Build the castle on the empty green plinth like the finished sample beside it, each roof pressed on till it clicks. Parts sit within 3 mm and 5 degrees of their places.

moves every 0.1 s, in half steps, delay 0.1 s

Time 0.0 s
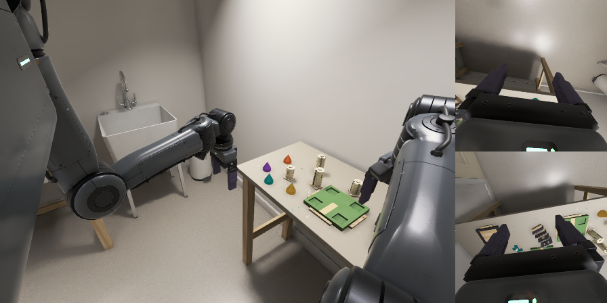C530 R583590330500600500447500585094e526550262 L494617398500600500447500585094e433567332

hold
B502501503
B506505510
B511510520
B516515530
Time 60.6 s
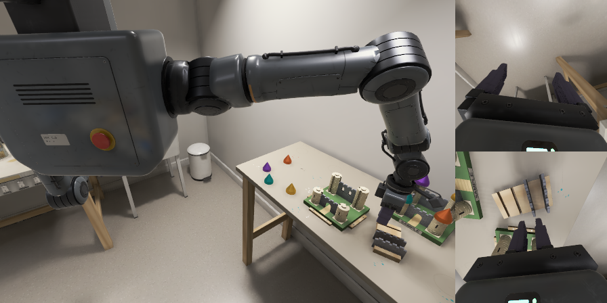C530 R626643369500600500438500421021e572521352 L346663473500600500400500505094e366614384

R518530481500492500500
R506522492
R501510498498498499500
hold
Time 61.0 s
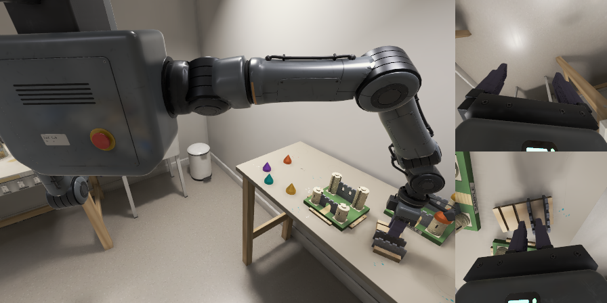C530 R629648365499600500443500418021e573525355 L346663473500600500400500505094e366614384

hold
hold
R498518499
R498536499
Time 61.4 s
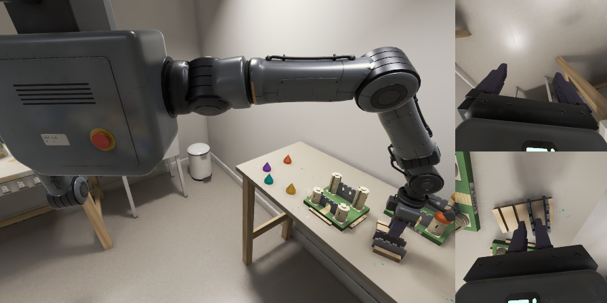C530 R630648365500600500443500418021e573526356 L346663473500600500400500505094e366614384

R497540500
R500532500
R500518500
hold
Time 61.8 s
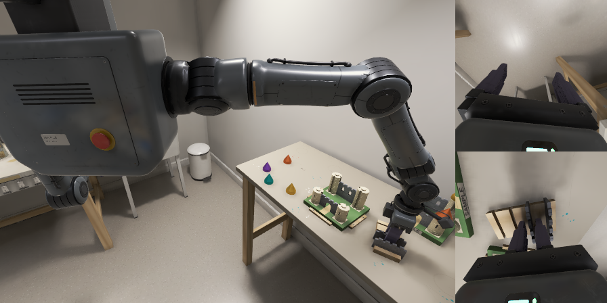C530 R629656365499600500443499418021e574531360 L346663473500600500400500505094e366614384

hold
hold
hold
R500500500500500500480
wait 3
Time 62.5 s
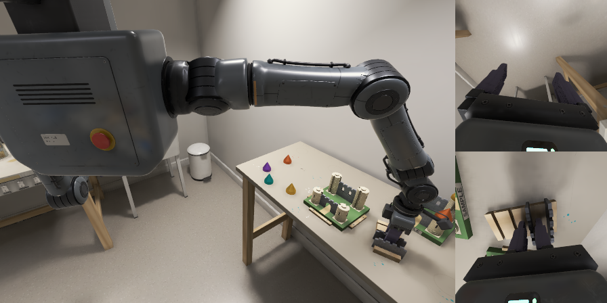C530 R629656365500600500443500418008e574531360 L346663473500600500400500505094e366614384

hold
hold
R500490500
R500470500500498500500
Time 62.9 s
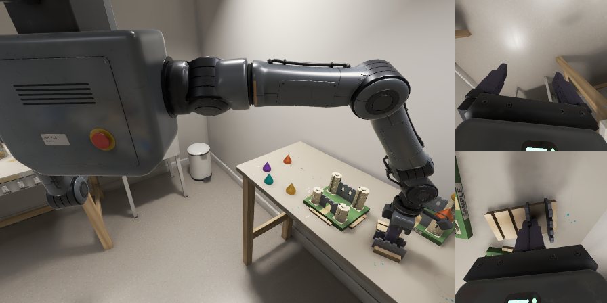C530 R629656365500600500443500418005e574530359 L346663473500600500400500505094e366614384

R500456503500490500500
R496452507500476500500
R492454516502468501500
R489458522502466501500
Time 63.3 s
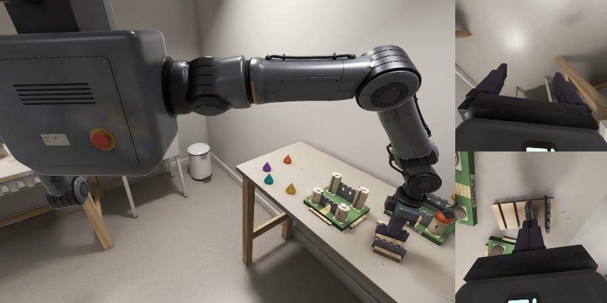C530 R628646367500600500456500410005e573523354 L346663473500600500400500505094e366614384

R486464530500464500500
R483468533500464500500
R482472537500466500500
R482474537500466500500e498488496
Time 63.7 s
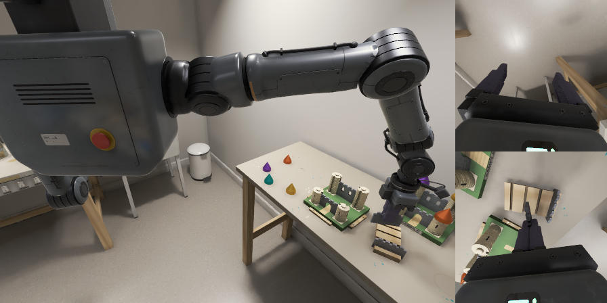C530 R625638374500600500482500402005e572517352 L346663473500600500400500505094e366614384

R481478539499464502500
R479480540502466501500
R478480539502466501500
R481480539500466500500
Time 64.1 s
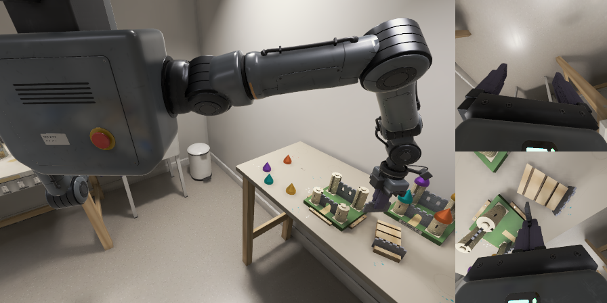C530 R620633383499600500509500400005e571514352 L346663473500600500400500505094e366614384

R481482541500466500500
R478482542499466502500
R479482540500464500500
R478484542500464500500
